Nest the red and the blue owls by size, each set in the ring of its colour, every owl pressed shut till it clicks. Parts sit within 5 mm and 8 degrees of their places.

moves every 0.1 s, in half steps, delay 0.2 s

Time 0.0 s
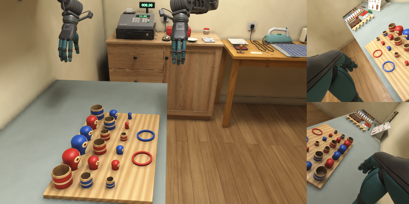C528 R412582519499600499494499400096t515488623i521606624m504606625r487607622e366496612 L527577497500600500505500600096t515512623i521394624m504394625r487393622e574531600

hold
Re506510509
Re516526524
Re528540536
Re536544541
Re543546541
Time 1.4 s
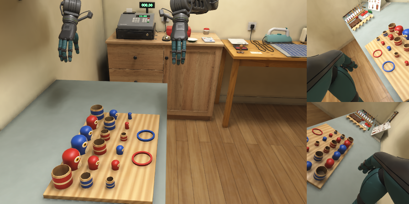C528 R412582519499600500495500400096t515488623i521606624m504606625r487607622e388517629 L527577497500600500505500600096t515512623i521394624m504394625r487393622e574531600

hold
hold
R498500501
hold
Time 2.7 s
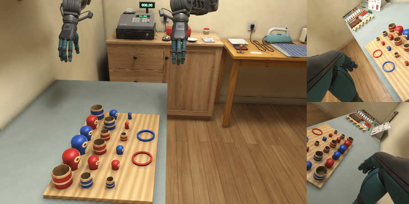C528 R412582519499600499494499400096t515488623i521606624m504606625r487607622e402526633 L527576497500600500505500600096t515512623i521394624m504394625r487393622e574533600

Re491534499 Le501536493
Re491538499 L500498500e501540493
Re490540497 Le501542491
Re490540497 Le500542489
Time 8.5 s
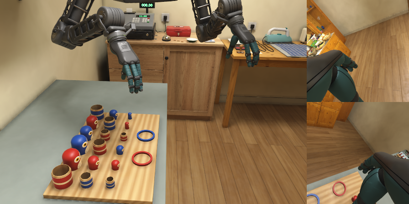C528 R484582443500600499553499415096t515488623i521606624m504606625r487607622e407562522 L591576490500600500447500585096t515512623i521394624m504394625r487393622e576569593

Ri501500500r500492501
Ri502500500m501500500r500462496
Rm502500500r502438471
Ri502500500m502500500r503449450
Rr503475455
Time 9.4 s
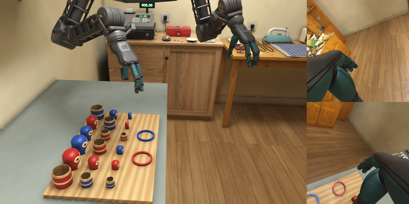C528 R484582443500600499553499415096t515488623i524605624m506606625r490539570e407562522 L591576490500600500447500585096t515512623i521394624m504394625r487393622e576569592

R496510507502514498500t500512501
R494522515502524498500t500514501i500488500m500488500
R493538521502532500500t500512500i500489500m500488500
R493550529500538500500t500512500i500488500m500488500
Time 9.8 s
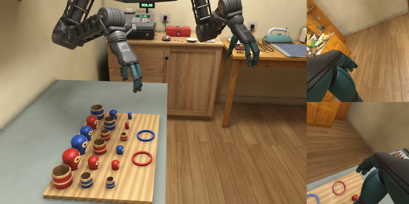C528 R484583444500600500549500413083t515497624i524592626m506597625r490540566e408562523 L591576490500600500447500585096t515512623i521394624m504394625r487393622e576569592

R493556531500540500500t500512500i500489500m500488500
R491558531500542502500t500511500i500488500m500488500
R491558531500542502500t500510500i500495500m500488500
R493558531500542500500t500509500i500494500m500495500
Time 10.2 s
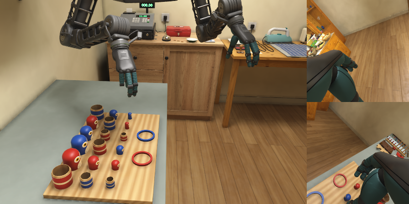C528 R482592449501600500526500404054t515512624i524579626m506582625r490540566e412565534 L591576490500600500447500585096t515512623i521394624m504394625r487393622e576569592

R493558531500540500500t500503500m500496500e517502541
R491558531500540502500i500499500m500499500e509500525
R489556530500540502500t500505499i499496499m500495499r500500499e499498512
R491558531500542500500t500501500i500499500m500499500r500499500e508500512
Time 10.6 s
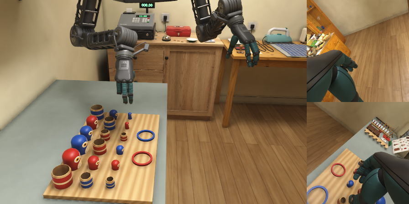C528 R481603455501600500497500400034t515522625i524570626m506572625r490540566e419567546 L591576490500600500447500585096t515512623i521394624m504394625r487393622e576569592

R493558531500542500500t500506499i500497499m500497499r500500499e507500504
R491558531502540500500t500499500i500502500m500501500r500500501e503502495
R491556529502540500500e504504491
R491556529500540500500e512506494
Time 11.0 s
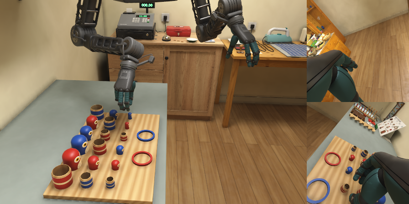C528 R479615461500600500469500405029t515525624i524568625m506569625r490540566e419567548 L591576490500600500447500585096t515512623i521394624m504394625r487393622e576569592

R493554529500540500500e517506498
R494550527500536502500e514506491
R494542519500530502500r500500499e508504483
R495534511500524500500e508504483
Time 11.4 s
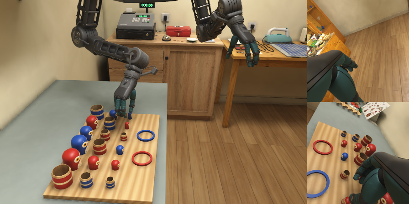C528 R477626467500600500444500417031t515524624i523570625m506570625r490540567e421568547 L591576490500600500447500585096t515512623i521394624m504394625r487393622e576570592

R496526507502518500500e512506492
R499518504502512500500
hold
hold
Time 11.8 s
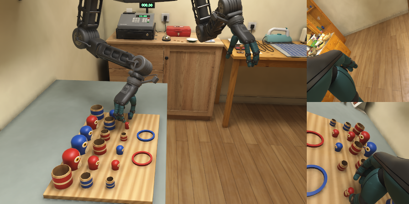C528 R476634470500600500430500428031t515524624i523570625m506570625r490540566e423569545 L590576490500600500447500585096t515512623i521394624m504394625r487393622e576569592

hold
hold
R500512498
R498526498e495500485
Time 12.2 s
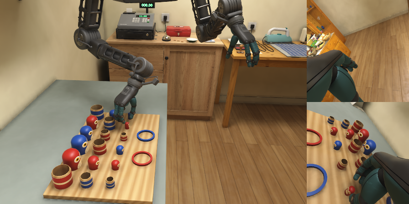C528 R476635470500600500429500430031t515524624i523570625m506570625r490540566e424569545 L591576490500600500447500585096t515512623i521394624m504394625r487393622e576570592

R498530498e494500482
R498522500
R502512500
hold
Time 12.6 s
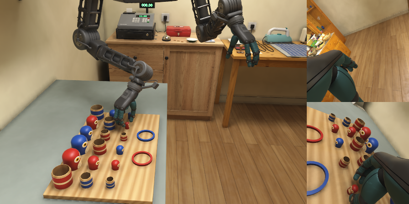C528 R475639469499600500429500430031t515524624i523570625m506570625r490540566e424569543 L590576490500600500447500585096t515512623i521394624m504394625r487393622e576570592

hold
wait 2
Rt500504500i500496500m500496500
hold
Rt500504500i500496500m500496500
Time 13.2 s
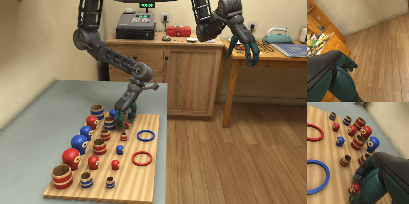C528 R476640469500600500429500430031t515524624i523570625m506570625r490540566e424570542 L591576490500600500447500585096t515512623i521394624m504394625r487393622e576570592

Rt500504500i500496500m500496500
Ri500496500m500496500
Rt500503500i500496500m500496500
Rt500503500i500496500m500496500
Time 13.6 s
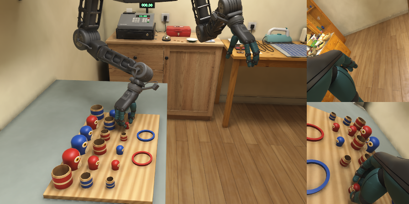C528 R476640469500600500429500430021t515529624i524565625m506565625r490540566e424570542 L591576490500600500447500585096t515512623i521394624m504394625r487393622e576570592

Rt500503500i500496500m500496500
Rt500504500i500496500m500495500
Rt500499500i500495500m501500500
Rt500503499i500499499m500499499
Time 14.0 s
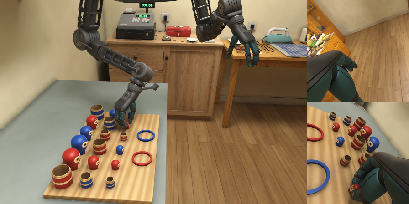C528 R476640469500600500429500430013t515532624i524560625m506559625r490540566e424570542 L591576490500600500447500585096t515512623i521394624m504394625r487393622e576570592

Rt500509497i499498498m500497498r500500498
Rt501512497i499498499m499495498r500500497
Rt501510497i499496499r500500497
R499490494r500500497
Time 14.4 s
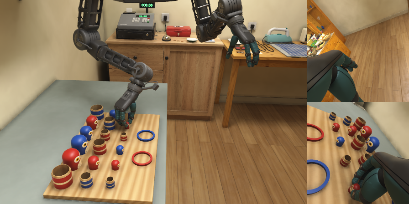C528 R476640469500600500429500430012t515532624i524559625m506559625r490540565e424570542 L591576490500600500447500585096t515512623i521394624m504394625r487393622e576570592

R500472484t501508498i499495498m500495498r500500497
R498458463r500500497
R496452437
R495458423r500501497
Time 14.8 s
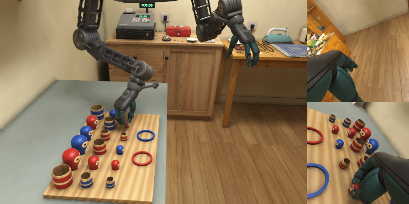C528 R476637467500600500429500430010t515533624i523559625m506559625r490540561e424570542 L591576490500600500447500585096t515512623i521394624m504394625r487393622e576570592

R496468421
R495488439e508502457
R496508462r500501499
R498518483
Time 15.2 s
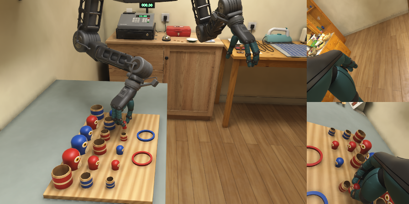C528 R475629453500600500429500430010t515533624i523559625m506559625r490541557e426571534 L591576490500600500447500585096t515512623i521394624m504394625r487393622e576570592

hold
Rr499501499
hold
hold
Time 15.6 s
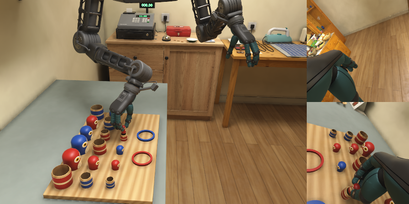C528 R475631449500600500429500430010t515533624i523559625m506559625r490542556e427571530 L591576490500600500447500585096t515512623i521394624m504394625r487393622e576570592

R500502500501500504500
R500506500500500508500
R502514498500500508500
R502520500
R500524500
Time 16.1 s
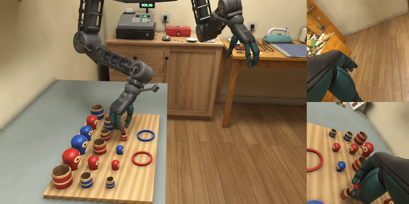C528 R474632449496600500429497430010t515533624i523559625m506559625r489543556e428571530 L591576490500600500447500585096t515512623i521394624m504394625r487393622e576570592

R500524502
R500516500
hold
hold
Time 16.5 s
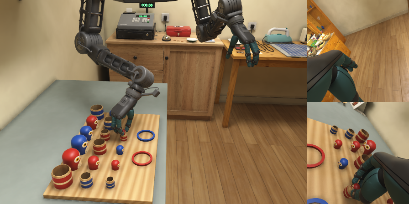C528 R474637450495600501429497430010t515533624i523559625m506559625r489543556e429571529 L591576490500600500447500585096t515512623i521394624m504394625r487393622e576570592

hold
R500498500t500507498i500497499m500497498
Rt500502500i500499500m500499500
R500496500t500499500i500501500m500501500
R498492498t500497500i500503500m500503500
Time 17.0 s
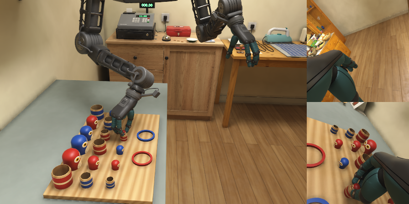C528 R474637449495600501429497430010t515533624i524559625m506559625r489543556e430571529 L591576490500600500447500585096t515512623i521394624m504394625r487393622e576570592

R498482483499500494500t500495500i500505500m500505500
R496474462498500489500t500486500i500515500m500515500r500498504
R494478429t500489500i500513500r501499505
R493490404r501499505
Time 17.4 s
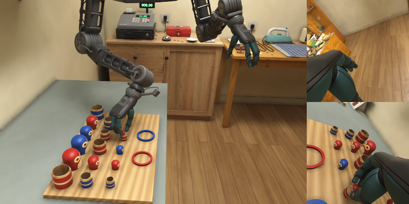C528 R474635448496600501429498430017t515530624i524562625m506562625r489543556e429571529 L591576490500600500447500585096t515512623i521394624m504394625r487393622e576570592

R494498390r500499506e528492422
R495500388r500499505e529486418
R494502394
R496504403
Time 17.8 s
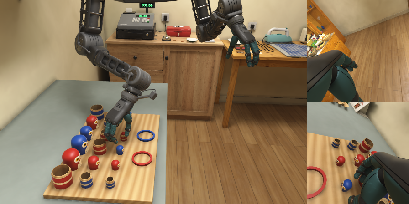C528 R473632431500600500429500430041t515519624i524575625m506575625r490541562e432570518 L591576490500600500447500585096t515512623i521394624m504394625r487393622e576570592

R496512427r500500501
R496516454
R498514481
hold
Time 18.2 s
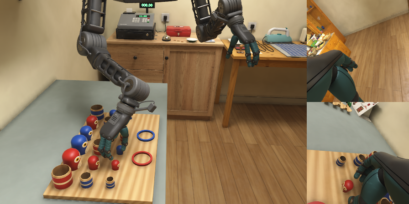C528 R472633413500600500429500430041t515519624i524575625m506575625r490540565e439567504 L591576490500600500447500585096t515512623i521394624m504394625r487393622e576570592

R500502500
hold
hold
hold
R500516500
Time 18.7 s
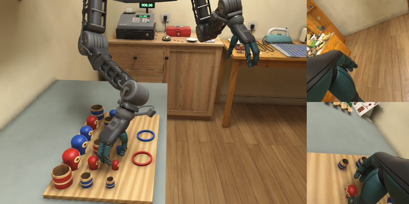C528 R472635409500600500429500430041t515519624i524575625m506575625r490540566e441566502 L591576490500600500447500585096t515512623i521394624m504394625r487393622e576570592

R498530500
R500536502
R500528502
R500516500
hold
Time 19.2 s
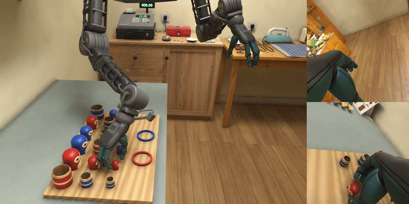C528 R471640409500600500429500430041t515519624i524575625m506575625r490540566e442566502 L591576490500600500447500585096t515512623i521394624m504394625r487393622e576570592

hold
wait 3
Rt500505500i500496500m500495500
hold
Rt500505500i500496500m500495500
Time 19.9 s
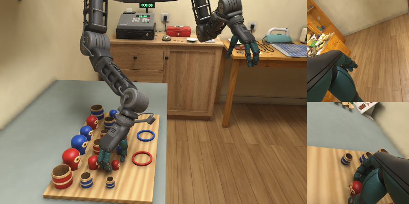C528 R472642409500600500429500430041t515519624i524575625m506575625r490540566e443566501 L591576490500600500447500585096t515512623i521394624m504394625r487393622e576570592

Rt500504500i500496500m500495500
Rt500504500i500496500m500495500
Rt500504500i500496500m500495500
Rt500504500i500496500m500495500
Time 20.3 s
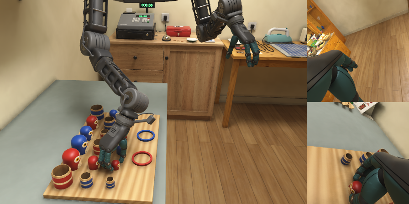C528 R471642409500600500429500430030t515524624i524570625m506569625r490540566e443566501 L591576490500600500447500585096t515512623i521394624m504394625r487393622e576570592

Rt500501500i500496500m500495500
Rt500499500i500496500m500501500
Ri500496500
Rt500504499i499500500m500498499
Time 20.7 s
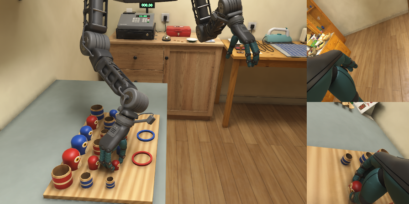C528 R471642409500600500429500430023t515527625i524565625m506564626r490540566e443566501 L591576490500600500447500585096t515512623i521394624m504394625r487393622e576570592

Rt501510498i499498499m500494498r500500498
Rt501511498r500500497
Rt501511498i500496499m500495499r500500497
R501486506i500495499r500500497
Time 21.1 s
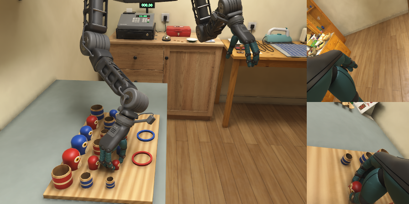C528 R472642409500600500429500430022t515527624i523564625m506564625r490540566e443566501 L591576490500600500447500585096t515512623i521394624m504394625r487393622e576570592

R501462515m500494498r500500497
R502446537r500500497
R502446570r500500497
R506460600t500511497i499495498m500493497r500501497e451516571
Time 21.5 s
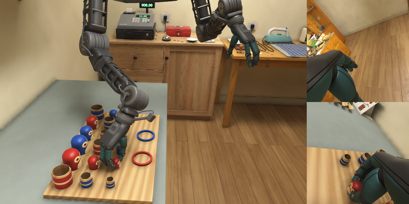C528 R472639411500600500429500430020t515528625i524564625m506564626r490541561e441567503 L591576490500600500447500585096t515512623i521394624m504394625r487393622e576570592

R507478614t501513496i499494498r500501497
R506490616t501514496m500492497
R507496614r500501498
R506500598
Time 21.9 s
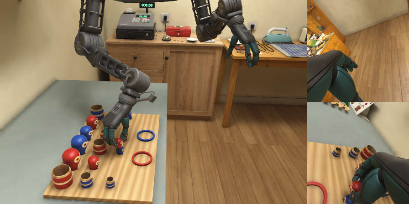C528 R473630428500600499429499430020t515528624i524563625m506563625r490541558e432570516 L591576490500600500447500585096t515512623i521394624m504394625r487393622e576569592

R505508569r500501499
R503510540
hold
hold
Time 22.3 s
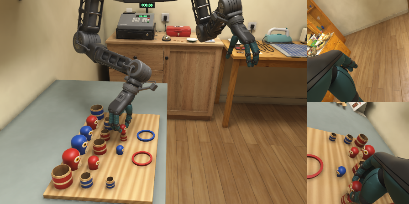C528 R474630446500600500429500430020t515528624i524563625m506563625r490542556e427571530 L591577490500600500447500585096t515512623i521394624m504394625r487393622e576569592

hold
R500506500
R500512500
R502518500
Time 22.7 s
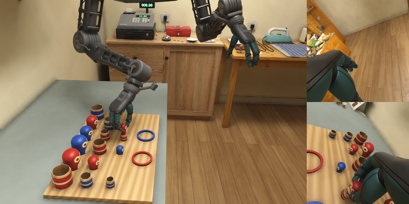C528 R474631449500600500429500430020t515528624i524563625m506563625r490543555e427571531 L591576490500600500447500585096t515512623i521394624m504394625r487393622e576569592

R502522500e499500494
R500522500
R498518500
R500510500
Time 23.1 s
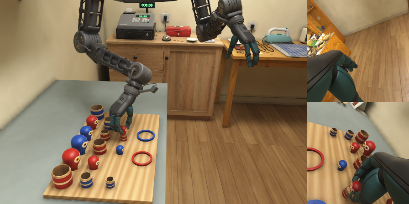C528 R474634450500600500429500430020t515528624i524563625m506563625r490543555e428571531 L591576490500600500447500585096t515512623i521394624m504394625r487393622e576569592

R502504500
hold
hold
hold
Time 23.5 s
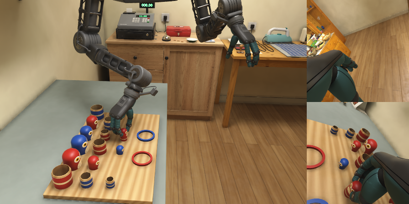C528 R474636449500600500429500430020t515528624i524563625m506563625r490543555e428571530 L591576490500600500447500585096t515512623i521394624m504394625r487393622e576569592

R500500500t501507498i499497499m500496498
R500498500t500499500i500499500m500499500
R500496500t500498500i500502500m500502500
R502492500t500497500i500504500m500504500
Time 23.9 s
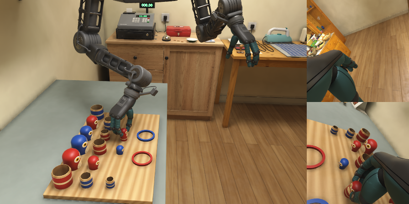C528 R474636449500600500429500430021t516527624i524563625m506563625r490543555e428571530 L591576490500600500447500585096t515512623i521394624m504394625r487393622e576569592

R507476506t500491500i500511500m500512500r500499503
R513462513t500492500r500499505
R522466521t500495500m500506500r500499505
R527482527t500499500r500499506
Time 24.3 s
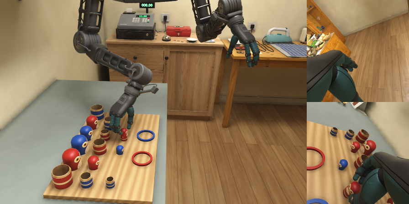C528 R475633450500600500429500430036t515521624i524571625m506572625r490542557e427571530 L591576490500600500447500585096t515512623i521394624m504394625r487393622e576570592

R521504523r500499505
R509518514i499500500r500499504
R500524510
R499524512
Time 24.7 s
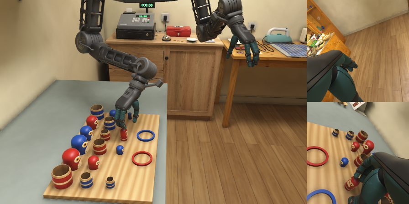C528 R479631455500600500429500430042t515518624i524575625m506575625r490541564e429571533 L591576490500600500447500585096t515512623i521394624m504394625r487393622e576569592

R500528518
R497530520
R498530518m500501501
Ri499501502
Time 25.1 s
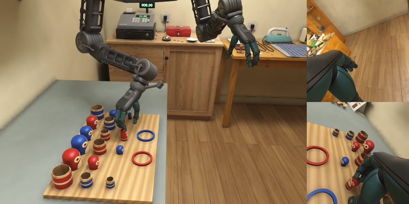C528 R480632455499600497429497430041t515518624i524574624m506574625r490540566e429571534 L590576490500600500447500585096t515512623i521394624m504394625r487393622e576569592

R497520512m500502502
R499508506
R498498500
R495488493
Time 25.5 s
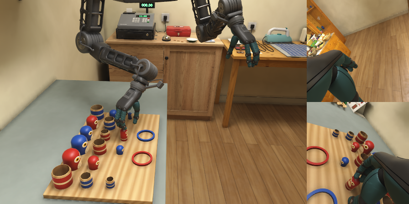C528 R480631455499600497429497430042t515518624i524575626m506575625r490540566e429571534 L591577490500600500447500585096t515512623i521394624m504394625r487393622e576569592

R486488482e489496485
R477494474i500500499m500500499
R475514474m500499499
R480530481i501500499
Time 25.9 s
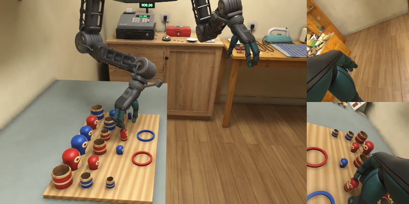C528 R478630453499600499429499430043t515518624i523575626m506576626r490540566e429571533 L591576490500600500447500585096t515512623i521394624m504394625r487393622e576570592

R488536489
R495530495
R500518500
hold
